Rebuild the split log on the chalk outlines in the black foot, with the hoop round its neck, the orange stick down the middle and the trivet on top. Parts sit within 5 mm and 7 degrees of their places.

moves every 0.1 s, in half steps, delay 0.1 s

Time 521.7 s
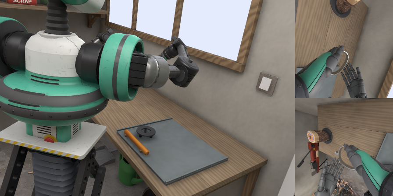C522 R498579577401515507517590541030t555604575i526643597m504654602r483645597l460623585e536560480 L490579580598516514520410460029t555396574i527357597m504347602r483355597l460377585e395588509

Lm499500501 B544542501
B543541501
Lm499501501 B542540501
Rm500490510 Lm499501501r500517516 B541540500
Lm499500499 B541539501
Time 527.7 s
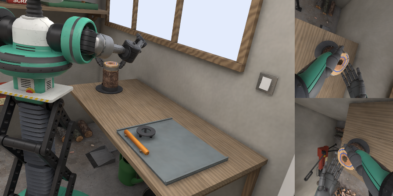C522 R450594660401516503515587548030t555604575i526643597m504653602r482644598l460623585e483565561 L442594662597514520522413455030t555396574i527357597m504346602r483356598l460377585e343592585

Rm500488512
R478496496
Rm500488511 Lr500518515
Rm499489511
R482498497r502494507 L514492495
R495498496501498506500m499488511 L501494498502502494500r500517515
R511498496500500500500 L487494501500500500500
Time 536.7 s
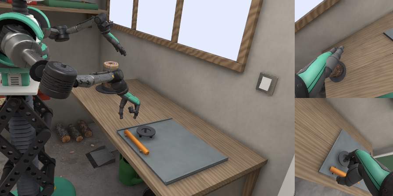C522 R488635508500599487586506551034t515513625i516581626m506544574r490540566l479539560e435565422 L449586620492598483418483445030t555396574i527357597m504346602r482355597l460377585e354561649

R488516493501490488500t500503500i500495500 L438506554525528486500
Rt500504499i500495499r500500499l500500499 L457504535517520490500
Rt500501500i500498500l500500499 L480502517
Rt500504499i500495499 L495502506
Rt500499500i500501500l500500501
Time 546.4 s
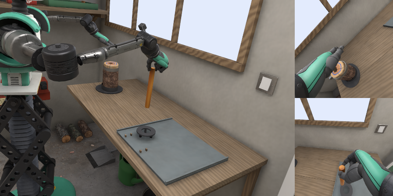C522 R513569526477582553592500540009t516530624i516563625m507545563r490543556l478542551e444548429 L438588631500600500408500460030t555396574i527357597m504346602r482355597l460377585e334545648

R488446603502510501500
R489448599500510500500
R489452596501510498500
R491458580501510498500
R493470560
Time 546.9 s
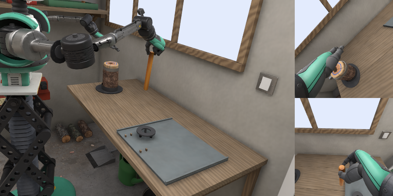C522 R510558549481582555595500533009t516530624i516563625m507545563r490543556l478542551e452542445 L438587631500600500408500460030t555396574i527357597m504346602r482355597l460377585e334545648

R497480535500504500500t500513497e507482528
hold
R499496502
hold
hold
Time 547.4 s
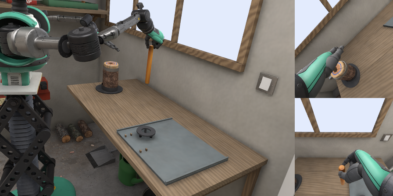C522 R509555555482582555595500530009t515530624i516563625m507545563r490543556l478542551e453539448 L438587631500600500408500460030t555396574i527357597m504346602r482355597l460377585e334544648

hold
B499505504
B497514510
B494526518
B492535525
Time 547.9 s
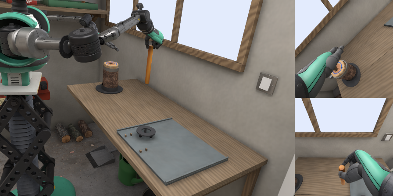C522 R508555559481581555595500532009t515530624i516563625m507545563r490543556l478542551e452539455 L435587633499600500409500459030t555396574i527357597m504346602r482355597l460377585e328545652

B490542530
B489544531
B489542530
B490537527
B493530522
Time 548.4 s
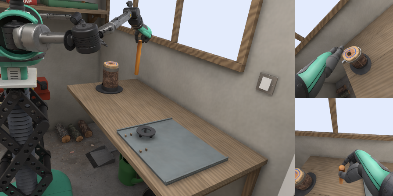C522 R490554591476581553591500541009t515530624i516563625m507545563r490543556l478542551e447539484 L410586657500600500414500450030t555396574i527357597m504346602r482355597l460377585e303544665

B497519513
B500510506
B501510505
B499518512
B496529522
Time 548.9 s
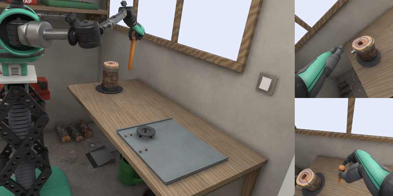C522 R484556609474582551589501545009t515530624i516563625m507545563r490543556l478542551e445539494 L401589672499600499416499446030t555396574i527357597m504346602r482355597l460377585e294544671

B494539529
B494546533
B495548532
B497543529
B497533523
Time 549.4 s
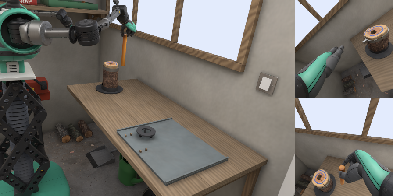C522 R464555640469582548584500554009t515530624i516563625m507545563r490543556l478542551e438539522 L376588694500600499422499438030t555396574i527357597m504346602r482355597l460377585e270544682

B498520515
hold
hold
hold
hold
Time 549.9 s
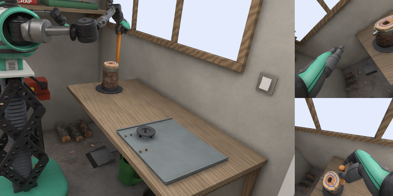C522 R459554647467582548582500557009t515530624i516563625m507545563r490543556l478542551e436539529 L368587698500600500424500435030t555396574i527357597m504346602r482355597l460377585e263544684

hold
hold
hold
hold
hold
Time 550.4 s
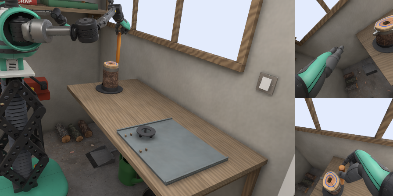C522 R458555648467582547582500557009t515530624i516563625m507545563r490543556l478542551e436539529 L368587699500600500424500435030t555396574i527357597m504346602r482355597l460377585e263544685

hold
R492500511
R481502523t503513496
R466506542
R458508554
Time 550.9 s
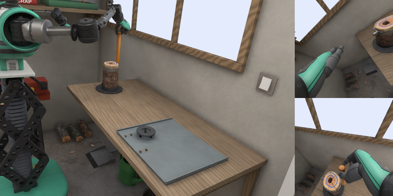C522 R456555650467582547582500557009t516530624i516563625m507545563r490543556l478542551e436539532 L368587698500600500424500435030t555396574i527357597m504346602r482355597l460377585e264544685

R453510564
R454510563
R461514553e492492544
R471516536
R484516518t500513496
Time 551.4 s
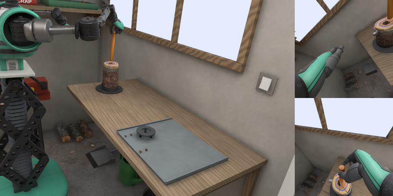C522 R446558665467582547582500557009t517530624i516563625m507545563r490543556l478542551e435538543 L368587699500600500424500435030t555396574i527357597m504346602r482355597l460377585e264545685

R494512505
hold
hold
hold
hold
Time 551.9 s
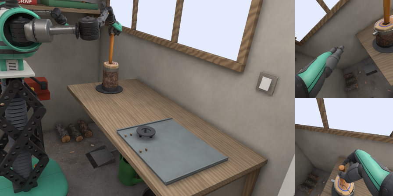C522 R444561666467582547582500557009t516530624i516563625m507545563r490543556l478542551e435539544 L368587698500600500424500435030t555396574i527357597m504346602r482355597l460377585e264545685

R500502500
R503508500
R503516500
R503520500
R500518500
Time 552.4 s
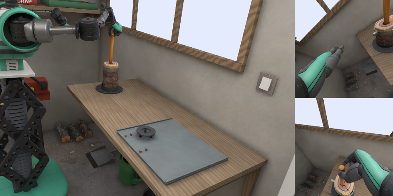C522 R445563666467582547582500557009t516530624i516563625m507545563r490543556l478542551e435540544 L368587698500600500424500435030t555396574i527357597m504346602r482355597l460377585e264545685

R500512500
R498506499
hold
hold
R500500500
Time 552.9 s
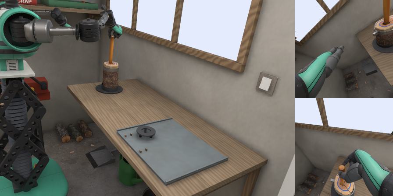C522 R445565666467582547582500557009t516530624i516563625m507545563r490543556l478542551e435541544 L368587698500600500424500435030t555396574i527357597m504346602r482355597l460377585e264545685

hold
R500506500
R500516500
R500534500
R500554500
R501568498501500498500
R501574498e502526491
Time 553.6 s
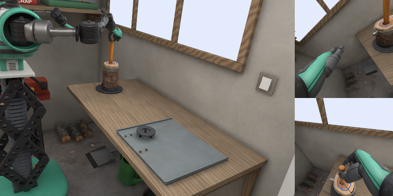C522 R445574666467582547582500557009t516530624i516563625m507545563r490543556l478542551e435546543 L368587698500600500424500435030t555396574i527357597m504346602r482355597l460377585e264545685

R500576500
R500576500
R498578499
R500572500
R500566500
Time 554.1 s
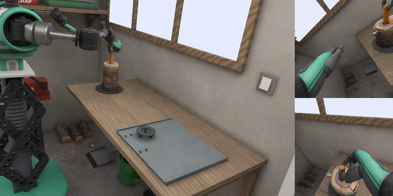C522 R445593666467581548582499557009t516530624i516563625m507545563r490543556l478542551e435554542 L368587698500600500424500435030t555396574i527357597m504346602r482355597l460377585e263544685

R501560498498500499500e498518503
R501546498
R500530500
R500514500
R500504500
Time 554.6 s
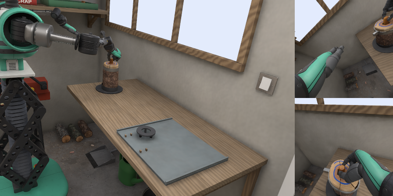C522 R445605666468582547582499557009t516530624i516563625m507545563r490543556l478542551e435558543 L368587698500600500424500435030t555396574i527357597m504346602r482355597l460377585e264545685

hold
hold
R498500499
R496504499
R494508501
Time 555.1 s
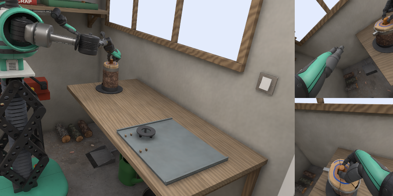C522 R445606666468582547582499557009t516530624i516563625m507545563r490543556l478542551e435558543 L368587698500600500424500435030t555396574i527357597m504346602r482355597l460377585e264545685

R494510501
R497512500
R500512500
R500512500
R498498499
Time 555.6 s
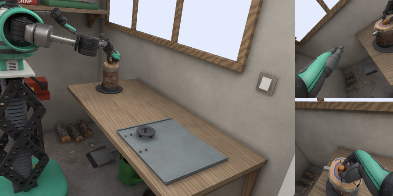C522 R444608667468582548582499557009t516530624i516564625m507545563r490543556l478542551e434559544 L368587698500600500424500435030t555396574i527357597m504346602r482355597l460377585e264545685

Rt499512496
hold
R502500501
hold
hold
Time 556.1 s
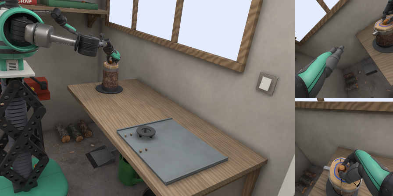C522 R444608667468582547582499557009t515530624i516563625m507545563r490543556l478542551e434559544 L368587698500600500424500435030t555396574i527357597m504346602r482355597l460377585e264545685

Rt500510497i501490497
R500496500t500503499i500497499
R500488500t500499500i500501500
R501476498t500499500i500501500
R504460491t500498500i500502500
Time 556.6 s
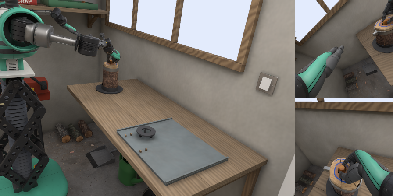C522 R444607667468582547582499557011t515529624i515565625m507545563r490543556l478542551e435559543 L368587698500600500424500435030t555396574i527357597m504346602r482355597l460377585e264545685

R509450484t500498500i500502500
R516444475t500494500i500506500m500499505r500498504l500498504
R521446468i500506500m500498507r500499503l500499503
R520456470t500495500m500498508r500498507l501498506
R513470479m500500506r500500504l500499502e503484480
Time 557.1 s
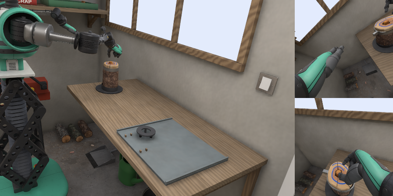C522 R448594661468582548582499557019t515523624i515571625m507543568r490542559l478541554e436554537 L368587698500600500424500435030t555396574i527357597m504346602r482355597l460377585e264545685

R506484489m500501504r500500504l500500502e502488491
Rr500500502l500500502e501492496
Rm500500502r500500502
hold
Rr500499502l500500502
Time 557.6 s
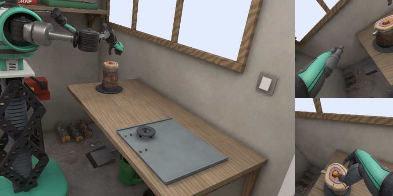C522 R449591659468582547582499557021t515521624i515572625m507543574r490541564l478540558e436552536 L368587698500600500424500435030t555396574i527357597m504346602r482355597l460377585e263545685

hold
Rt500499501i500502501
Rt500492502i501509502m499499510r500499505l501499501
Rt500481502i501521501m498512532r499502526l502497514
Rt501474500i505527499m497542547r497528551l499510538
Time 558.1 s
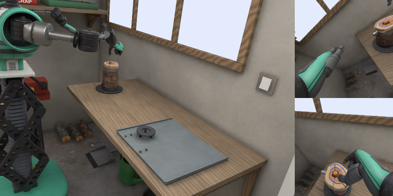C522 R449591659468582547582499557029t514517625i516578627m506542581r491539569l479539560e436552536 L368587698500600500424500435030t555396574i527357597m504346602r482355597l460377585e264545685

Rt501475497i502523497m498556539r496557549l494543547
Ri504513497m499545518r497557528l491561529
Rm500524502r500536505l495550506
Rm500513499r501517498l499527493
Rr501510498l500511495
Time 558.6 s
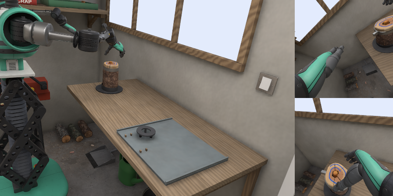C522 R449591659468582547582499557096t515489623i520603625m504600625r487599623l472596606e436552536 L368587698500600500424500435030t555396574i527357597m504346602r482355597l460377585e264545685

Rl500506497
Rl500502499
Rl500501500
R502500497
R506504485498502499500
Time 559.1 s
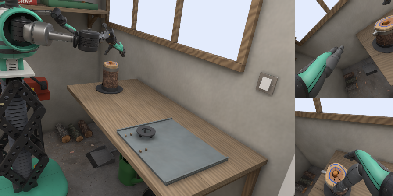C522 R449591659468582547582499557096t515488623i521603625m503607625r488607621l472604603e436552536 L368587698500600500424500435030t555396574i527357597m504346602r482355597l460377585e263545685

R513510465497502498500
R525518436495504496500
R534526413492506494500
R539530400489508494500e495496422
R541530394489508494500e491494421
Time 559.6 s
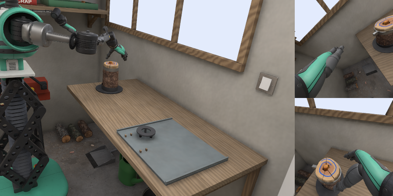C522 R456597643473586544585499553096t515488623i521603625m504607625r488607621l472603603e436552522 L368587698500600500424500435030t555396574i527357597m504346602r482355597l460377585e263545685

R541530394489508494500e487496421
R541532394488508493500e483496425
R541532394488508493500
R543530395488508493500
R541532394488508496500
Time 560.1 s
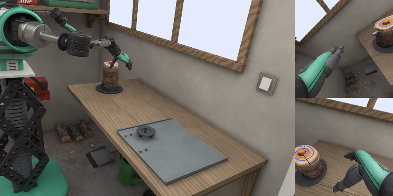C522 R467605616481591537588499547096t515488623i521603625m504607625r488607621l472603603e431552503 L368587698500600500424500435030t555396574i527357597m504346602r482355597l460377585e264545685

R541532394488508496500
R541532394486508495500
R541532394486508495500
R543530395486508495500
R543532395488508496500
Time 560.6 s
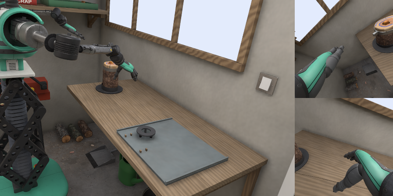C522 R478613589487595529591500541096t515488623i521603625m504607625r488607621l472603603e423552489 L368587698500600500424500435030t555396574i527357597m504346602r482355597l460377585e264545685

R543532395488508496500
R541532394488510496500
R541532394486510495500
R543532395486508495500
R543532395488508496500
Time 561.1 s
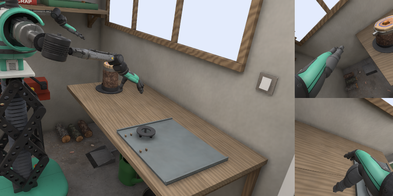C522 R489622562493598519594500534096t515488623i521603625m504607625r488607621l472603603e416552480 L368587698500600500424500435030t555396574i527357597m504346602r482355597l460377585e264545685

R543532395488508496500
R541532394488508496500
R541532394486508495500
R543530395486510495500
R543530395487510498500
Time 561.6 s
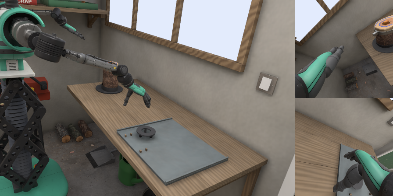C522 R500630535498600509596500527096t515488623i521603625m504607625r488607621l472603603e413551477 L368587698500600500424500435030t555396574i527357597m504346602r482355597l460377585e264545685

R540530398487508498500
R538528408490506497500
R529522430492506497500
R519514454494504498500
R508506479
